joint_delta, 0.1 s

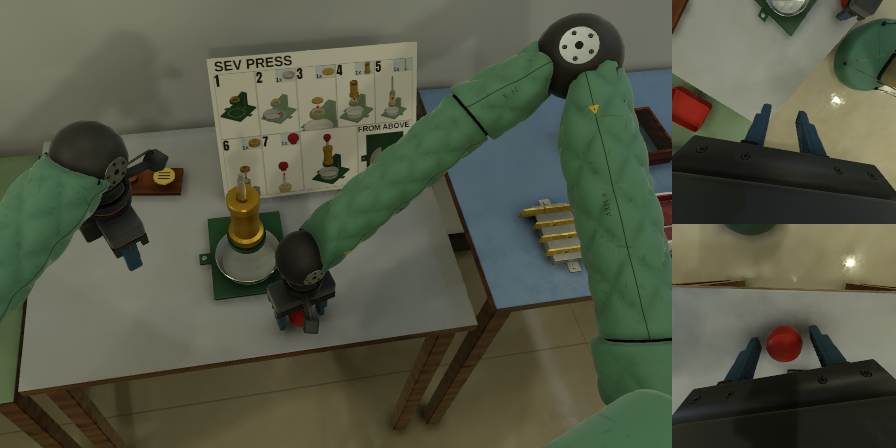R joints 122 19 -129 123 -75 53 94, 585 11 22, 0 0 -100, 10 100 0, 68. L joints 113 53 -92 111 109 -100 -25, 685 250 292, 0 0 -100, -100 -10 0, 36. Torso joints 461. Camera 139 275 1085, 46 -33 -82, -51 -86 6

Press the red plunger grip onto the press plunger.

R500500501500501501499460
